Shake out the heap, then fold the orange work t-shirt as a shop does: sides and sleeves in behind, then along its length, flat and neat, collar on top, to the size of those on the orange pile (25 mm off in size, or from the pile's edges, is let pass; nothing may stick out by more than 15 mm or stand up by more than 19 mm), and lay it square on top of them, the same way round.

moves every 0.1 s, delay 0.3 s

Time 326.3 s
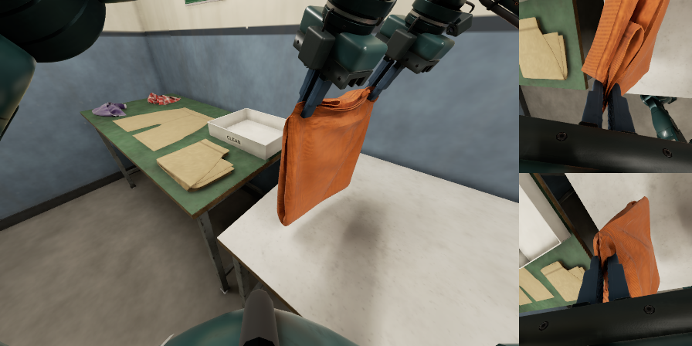C538 R562526355483592534544538419007e607515284 L518526329482592534544538419008e458490289 E500538

R485496494506510502500 L476496511506510502500
R483496494506510501500 L475496512505510502500
R480496495506510501500 L474496513506510502500
R477497495505510501500 L472497514506510501500
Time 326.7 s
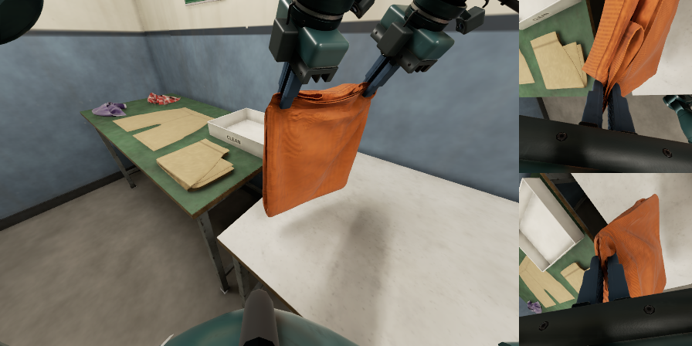C538 R557523352484588544531547417007e609514281 L508524334485588544531547417008e447488289 E500538

R474497496505510502500 L471497513506510501500
R471497496506511502500 L469497514506510502500
R469497496506511501500 L468498514506510502500
R468498496506510501500 L467498515505510501500
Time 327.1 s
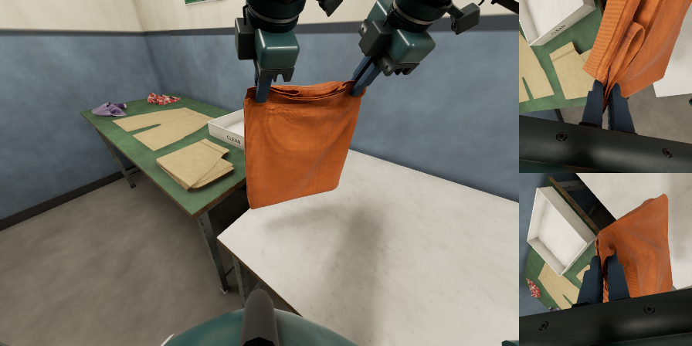C538 R549522350490584553518554418007e607512282 L497522339490584553518554418008e433488289 E500538

R468498497506509501500 L467498515505510501500
R473498498505508501500 L472498513505508501500
R480499498504506501500 L479499509504506501500
R489500498 L489500505
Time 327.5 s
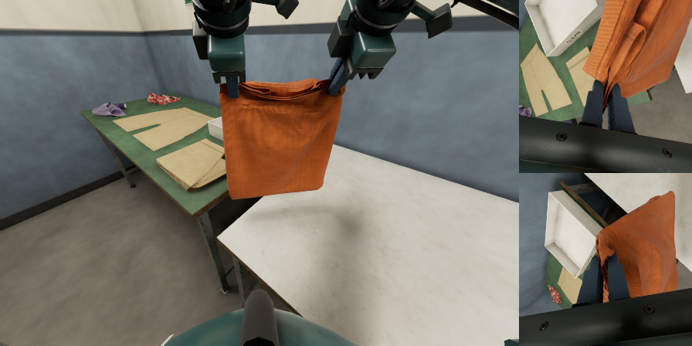C538 R536521349497579561505561421007e600507285 L484521346497579561506561421008e418491288 E500538

L497500502501501501500
L501499500
R501499500500501501500 L501499499
hold
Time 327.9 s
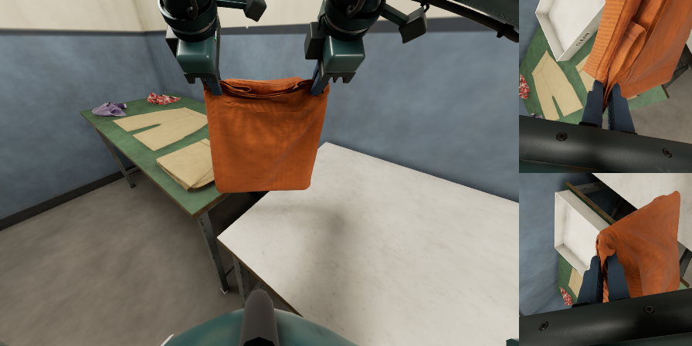C538 R529520348501576565499565424007e594504288 L477521349501577564500564423008e408495287 E500538

hold
hold
hold
R500500500 B500499498
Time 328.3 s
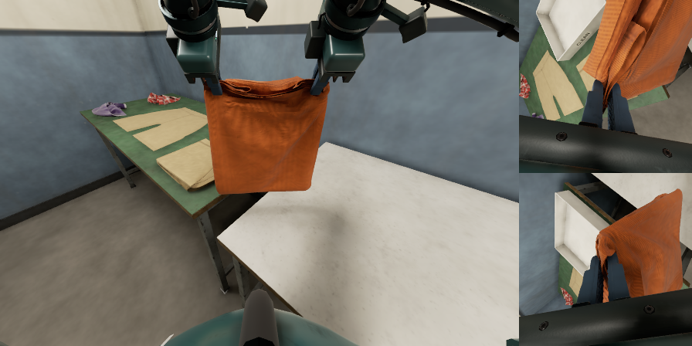C538 R529520348501576564498564424007e594504288 L477521349501576564500564424007e408495287 E500538

B499496493
B498491485
B496486475
B495481466
B493476458
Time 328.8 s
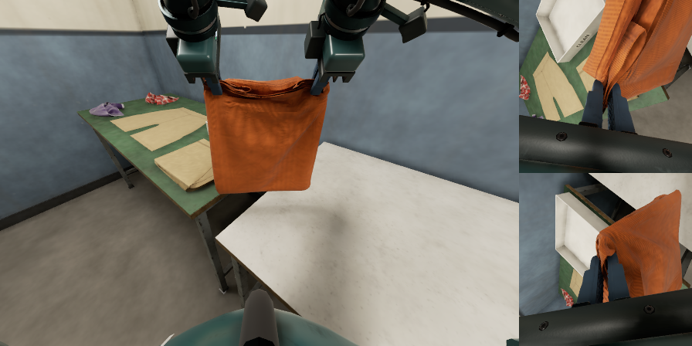C538 R529520348501576564499564424007e594504289 L477521349501577564500564423007e408495286 E500538

B492472452
B491469446
B490466441
B489464436
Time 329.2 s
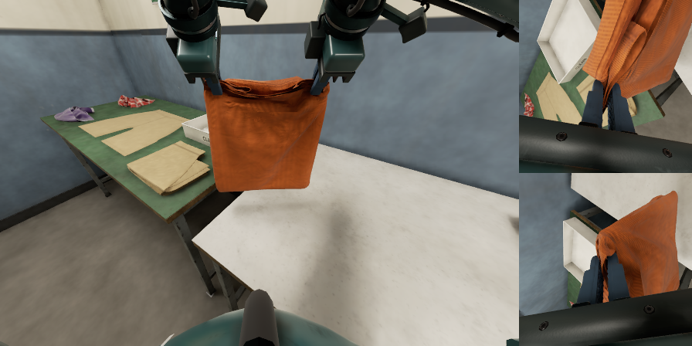C538 R529520348501576564499564424007e592504290 L477521349501577564500564423007e406495285 E500538

B489463434
B489462433
B488462432
B488462433
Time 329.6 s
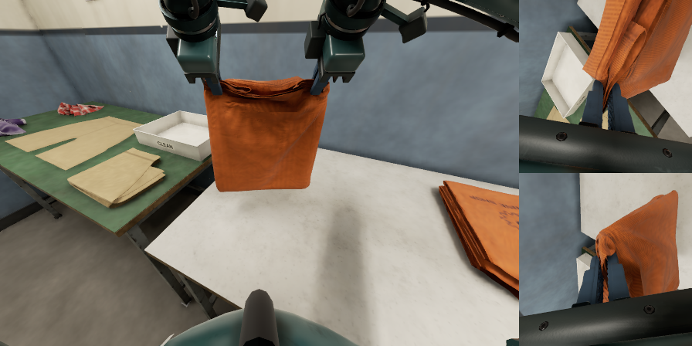C538 R529520348500576565498565424007e590504291 L477521349501577564500564423007e405495285 E500538

B489464435
B490466440
B491469445
B491471450
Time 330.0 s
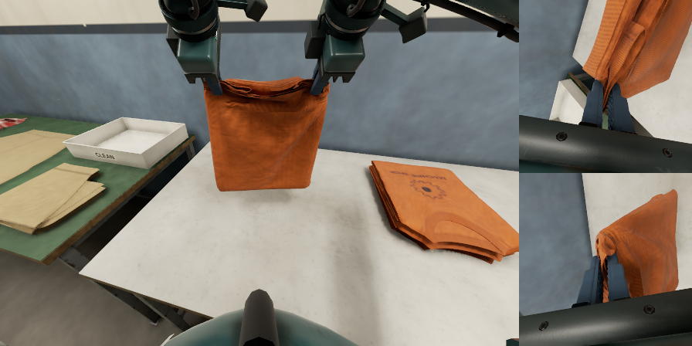C538 R529520348500576565498565424007e590504291 L477521349500576564500564424007e405495285 E500538

B493476457
B494480464
B496485472
B497489481
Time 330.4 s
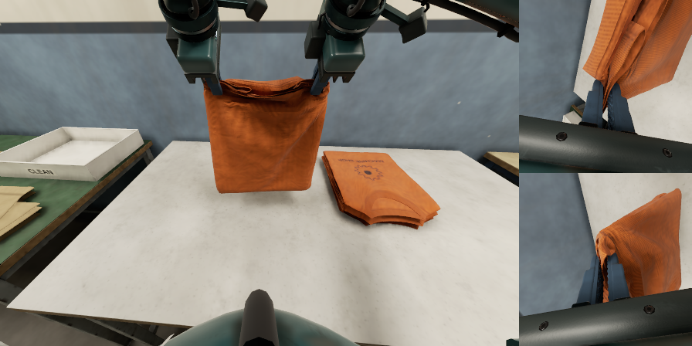C538 R529520348500576565498565424007e591504290 L477521349500576564500564424007e406495286 E500538

L499500500 B499494490
hold
B501497501
B501493501
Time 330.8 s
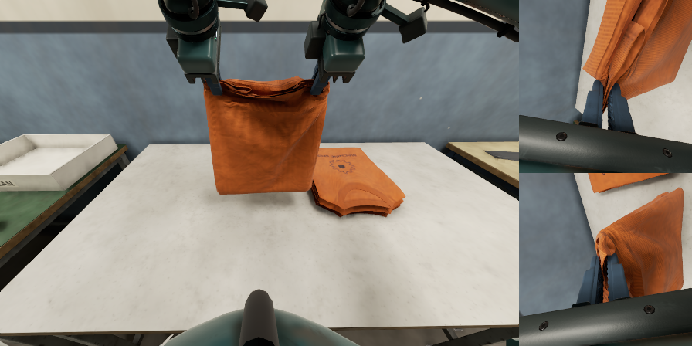C538 R529520348500576565498565424007e593504289 L477521349500576565500565424007e407495286 E500538

B502487500
R502500500500500500500 B502483499
B502480500
B503477500
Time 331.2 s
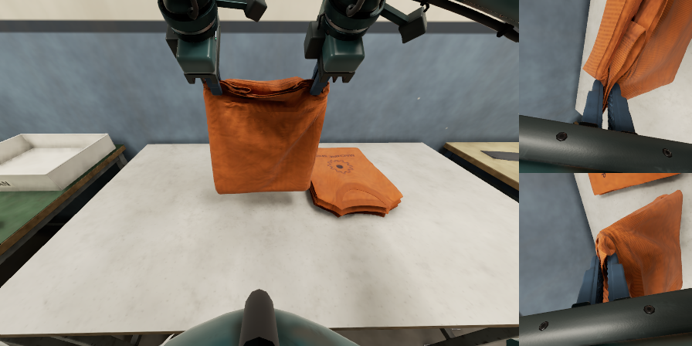C538 R529520348501576565499565424007e594504288 L477521349501576565500565424007e408495286 E500538

B503474500
B504471499
B504468499
B505466500
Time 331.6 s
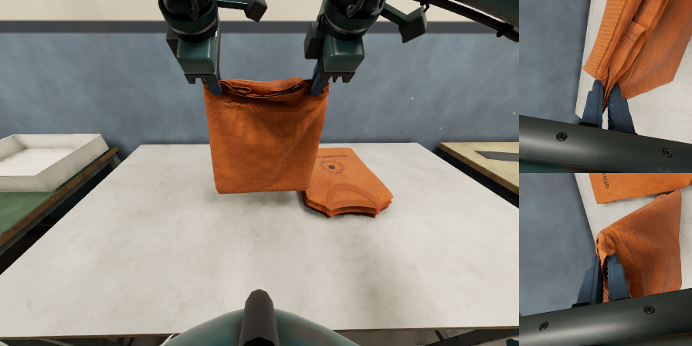C538 R529520348501576565499565424007e593504288 L477521349501576565500565424007e407495287 E500538

B505464500
B505462500
B505461499
B505459500
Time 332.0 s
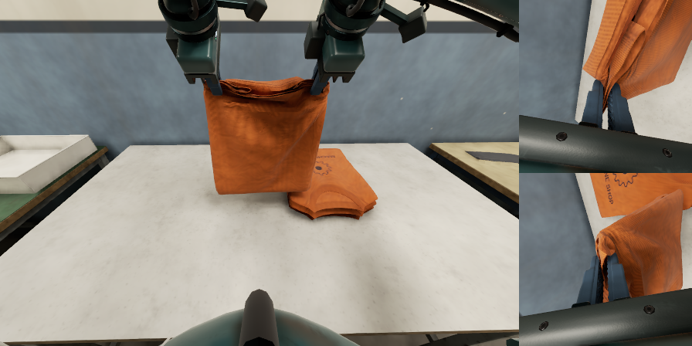C538 R529520348501576565499565424007e592504288 L477521349501576565500565424007e406495286 E500538

B505459500
B505459500
B505460499
B505461499
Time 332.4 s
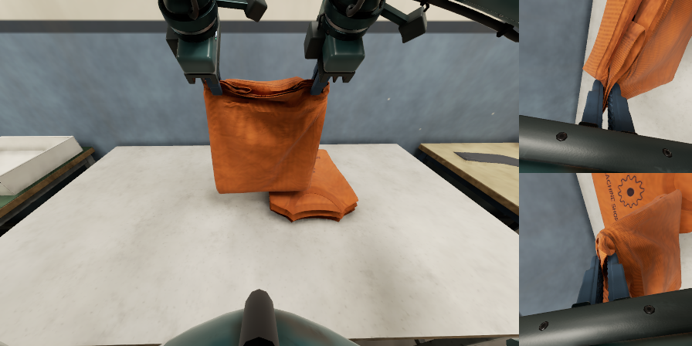C538 R529520348501576564499564424007e592504288 L477521349501576565500565424007e406495286 E500538

B505462500
B505464500
B504466500
B504468499
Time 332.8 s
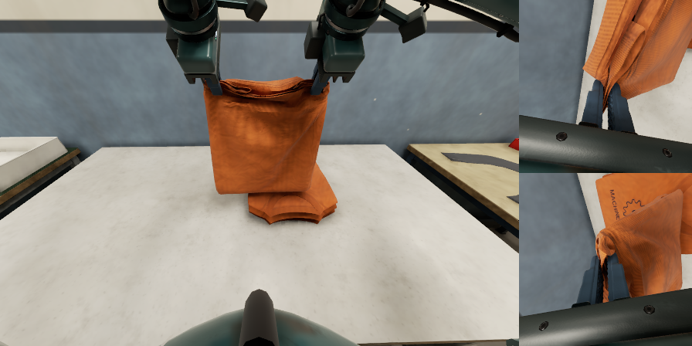C538 R529520348501576564499564424007e592504288 L477521349501576565500565424007e406495286 E500538

B504470500
B503473500
B503477500
B502481499
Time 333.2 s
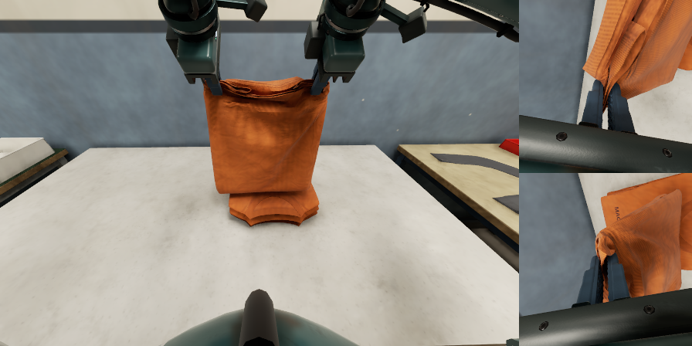C538 R529520348501576565499565424007e592504288 L477521349501576565500565424007e406495286 E500538

B502484500
B502488500
B501492500
B501496500
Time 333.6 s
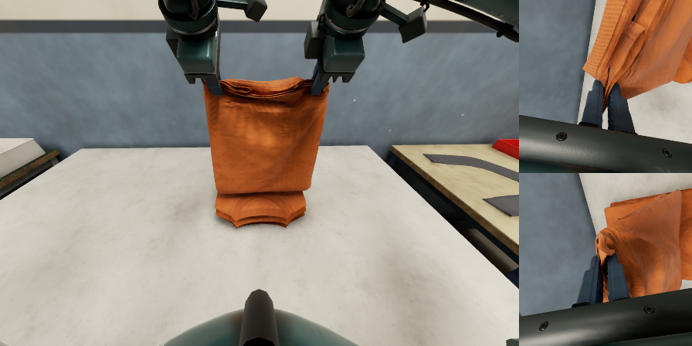C538 R529520348501576564499564424007e593504288 L477521349501576565500565424007e407495286 E500538

hold
hold
hold
hold
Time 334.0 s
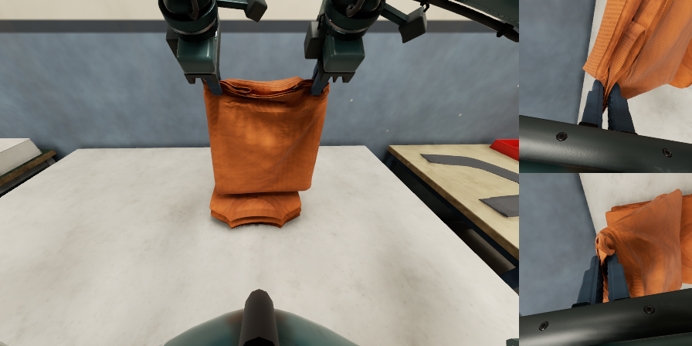C538 R529520348501576565499565424007e594504288 L477521349501576565500565424007e408495287 E500538

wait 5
R499500506501500500500 L499500506501500500500
R498500513502500500500 L498500512502500500500
R497500522503500500500 L497500520503500501500
R496500527504500500500 L496499526504500501500
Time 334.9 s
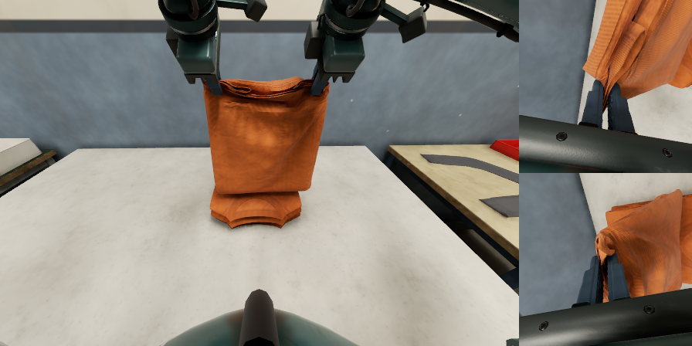C538 R529520349501576565499565424007e594504288 L477521349501576565500565424007e408495287 E500538

R496501529504500500500 L496500529504500500500
R496501530505500500500 L496500529505500500500
R496500530505499501500 L496500529505500500500
R496500530505499501500 L496500528505500501500
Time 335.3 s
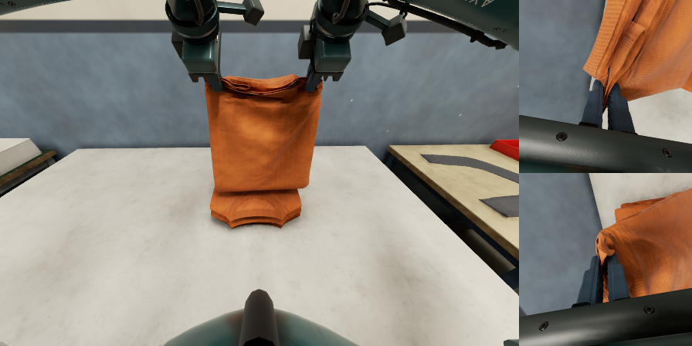C538 R527520358501574568499568426007e591505291 L475521358500574568500568426007e409496288 E500538

R496501530505500500500 L496500529505500501500
R496501530505500500500 L496500529505500500500
R497500529505500500500 L497500529505500500500
R497501530505500500500 L497500529505500500500
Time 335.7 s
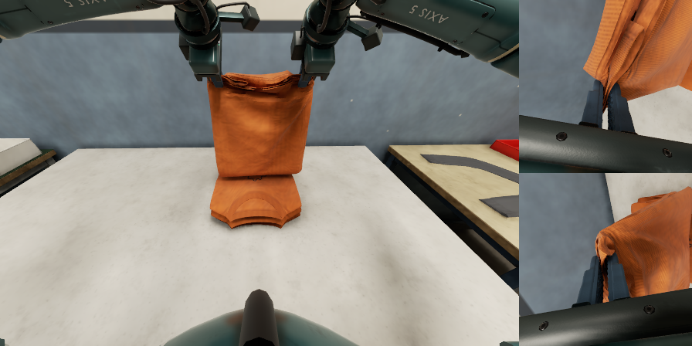C538 R526521371500569572500572431007e587507294 L474521370499569572500572431007e411499292 E500538

R496501530505499500500 L497501529505500501500
R497501530506500501500 L497501530506501500500
R497501530507500501500 L497501530506501500500
R497501531507500500500 L497500530507500500500
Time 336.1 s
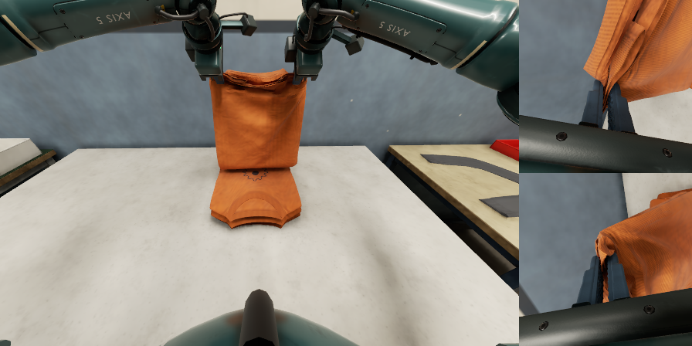C538 R525521383500565576500576435007e582509298 L473521382499565576500576435007e415502295 E500538

R497501531507500500500 L497501530507500501500
R497501530507500500500 L497501531507500500500
R497501530507500500500 L498502531507500500500
R497503529507500501500 L498502529507500500500
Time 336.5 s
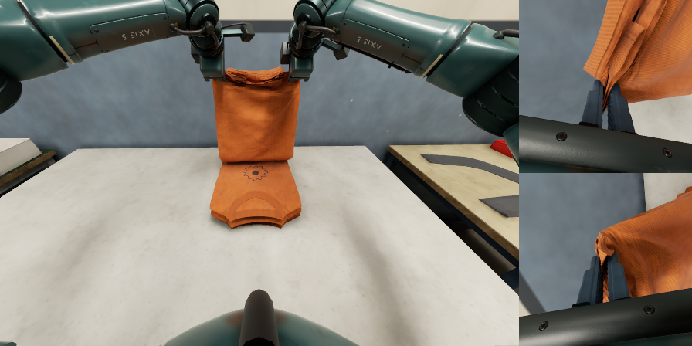C538 R524522396500558581500581442007e576512301 L471522395499558581500581442007e419505298 E500538

R498503529507500501500 L498503528507501501500
R498504528507500500500 L499505528506501501500
R498508526507500500500 L499508527506500500500
R499512524506500500500 L500511524507500500500
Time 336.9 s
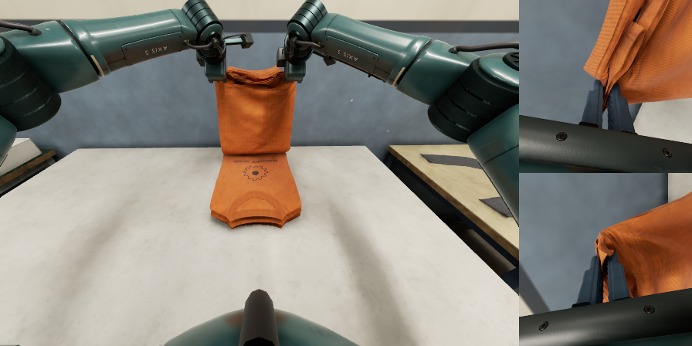C538 R522523408499551586500586449007e569515304 L471523407499551586500586449007e424510302 E500538

R500512520505500500500 L500511520506500500500
R500509514504500500500 L500509514504500500500
R500504507503500500500 L501505507
hold
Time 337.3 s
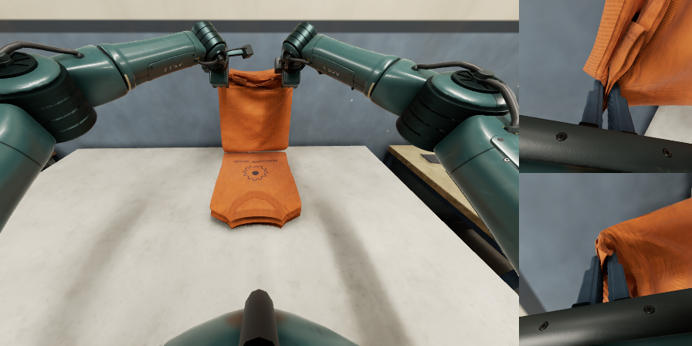C538 R522527419500544590500590456007e561520307 L470527418500543590500590457007e430515305 E500538

L500500500501500500500
hold
hold
hold
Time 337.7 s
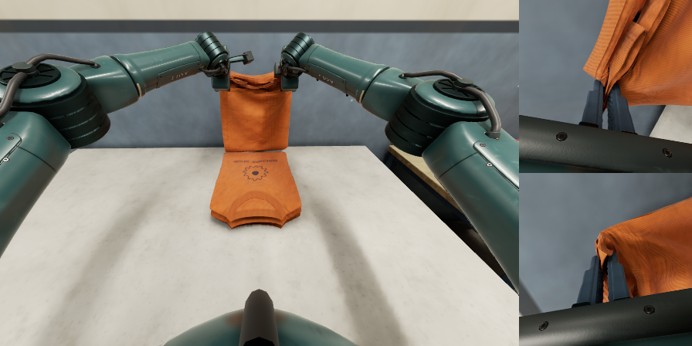C538 R522529422500541591500591459007e558522307 L470529421499541591500591459007e433518307 E500538

hold
hold
hold
hold
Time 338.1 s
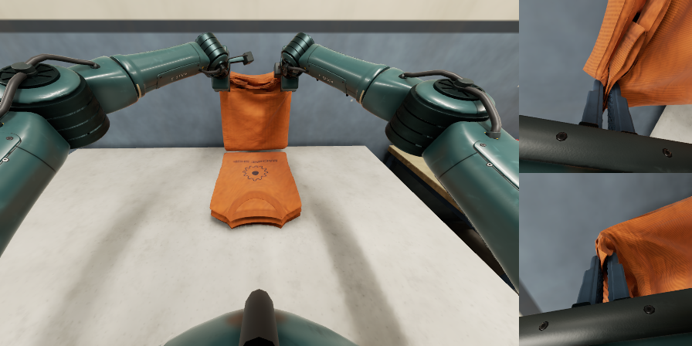C538 R522529422500541591500591459007e558522307 L470529421500541591500591459007e433518307 E500538

hold
hold
hold
hold
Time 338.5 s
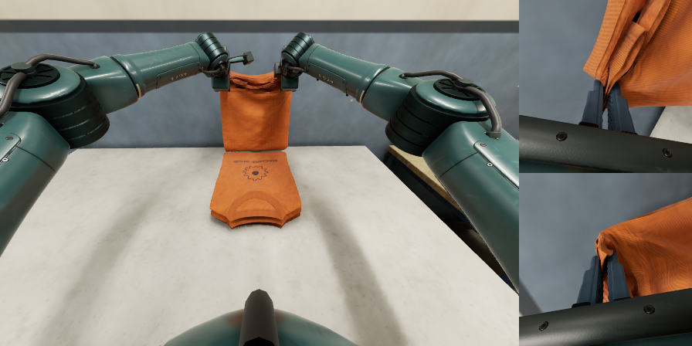C538 R522529422500541591500591459007e558522307 L470529421500541591500591459007e433518307 E500538

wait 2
R499505500 L499504500
R497511500 L498509500
R497516500 L497514500
R498516499 L497515499e493501499
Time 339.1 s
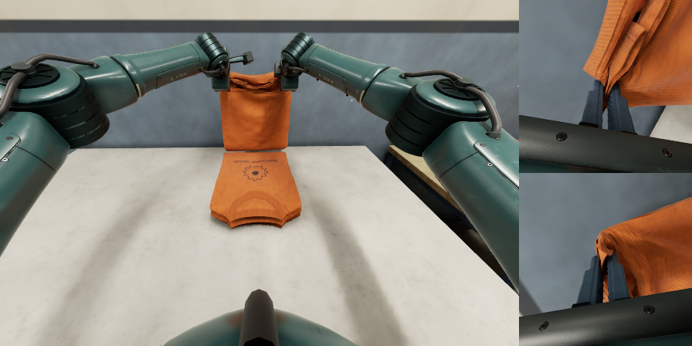C538 R522529422500541591500591459007e558522307 L470529421499541591500591459007e433518307 E500538

R500513492500500501500 L498512492500500500500
R500509485499500501500 L500507485499500500500
R500505477 L500505477
R500505474498500500500 L500506473498500500500
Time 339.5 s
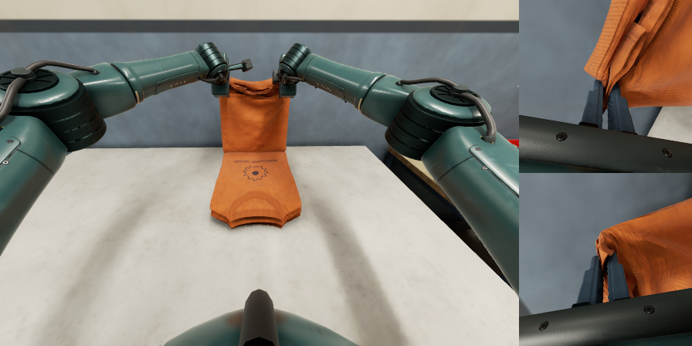C538 R521534421500541591500591459007e559524308 L469534421499541591500591459007e431519307 E500538

R501506473498500500500 L500506473
R501507475498500500500 L500507476498500500500
R501509477e517494495 L500509478
R501510479499500500500e516497495 L500511479499500500500
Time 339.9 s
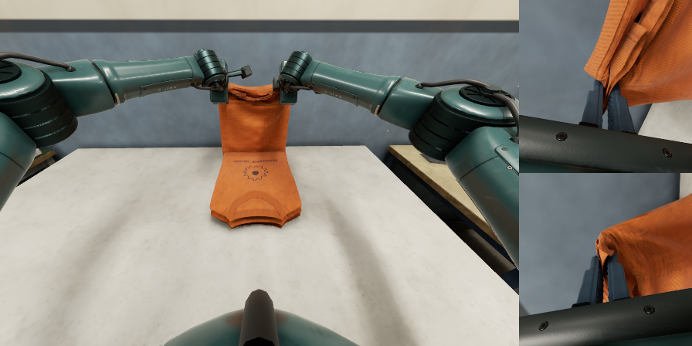C538 R521537413499542591500591458007e569524306 L469537413499542591500591458007e422516304 E500538

R500512481498500500500 L500512480499500500500
R500514482 L500513481499500500500
R500514482499500500500 L501514482499500500500
R500515481499500500500 L500515482498500500500
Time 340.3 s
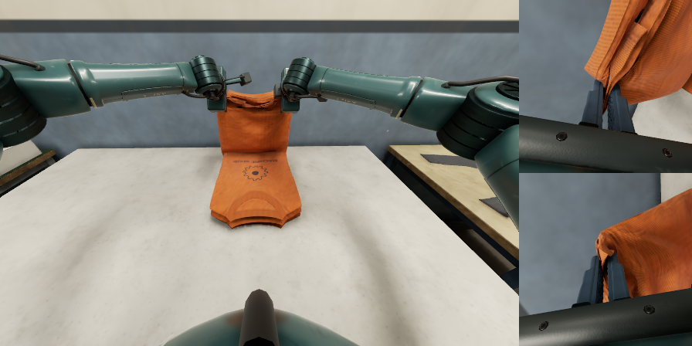C538 R521541404499544590500590456007e577522304 L469541403499544590500590456007e415515302 E500538

R501515482499500500500 L500515482
R500515482499500500500 L500515482
R500514482 L500515482
R500514482 L500515483
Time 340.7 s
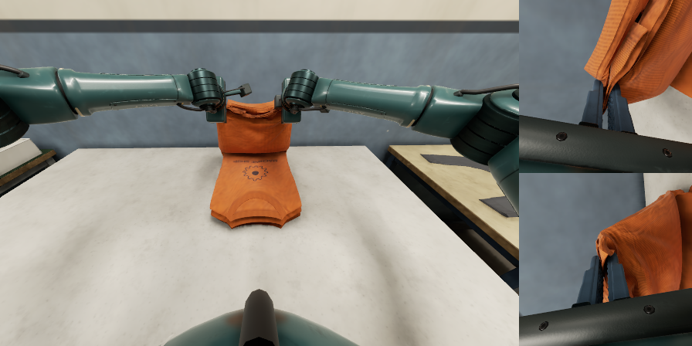C538 R521547396499546589500589454007e582524303 L469546395500546589500589454007e411516300 E500538

R501515483 L500515483
R501516483 L501515483
R500515483 L501515483e495501498
R500515483 L501515483
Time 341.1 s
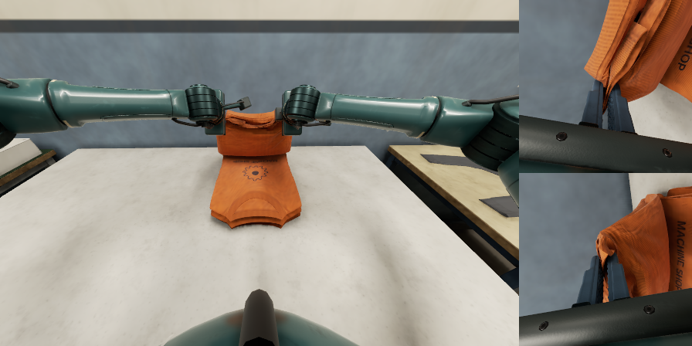C538 R521553388499546589500589454007e586526302 L469552388499546589500589454007e407517299 E500538

R500516484 L500516484
R501517484 L500516485499500500500
R500513487 L500513487
R500509491 L500509490
